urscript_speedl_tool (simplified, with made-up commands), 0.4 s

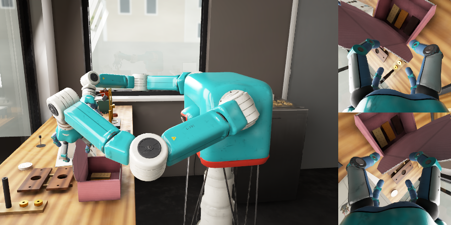R -358 348 1173, 4 83 -56, -92 -19 -34, 82, tips 0 -48 123, 48 0 123, 0 47 123, -47 0 123. L -317 344 876, -12 83 55, 98 19 -6, 83, tips 0 48 123, 48 0 123, 0 -48 123, -48 0 123. Base. Camera 571, 0 24 97, 100 -1 0

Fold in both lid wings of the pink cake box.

right: speedl(in_tool([0.036, 0.013, 0.062, 0.01, 0.00, -0.02]), a=5)
right: rq_move(89)
right: set_thumb([0.000, 0.000, 0.000])
right: set_index([0.000, 0.000, 0.000])
right: set_middle([0.000, 0.000, 0.000])
right: set_ring([0.000, 0.000, 0.000])
left: speedl(in_tool([0.033, -0.012, 0.062, -0.02, 0.00, 0.03]), a=5)
left: rq_move(86)
left: set_thumb([0.000, 0.000, 0.000])
left: set_index([0.000, 0.000, 0.000])
left: set_middle([0.000, 0.000, 0.000])
left: set_ring([0.000, 0.000, 0.000])
set_base([0.000, 0.000, 0.000])
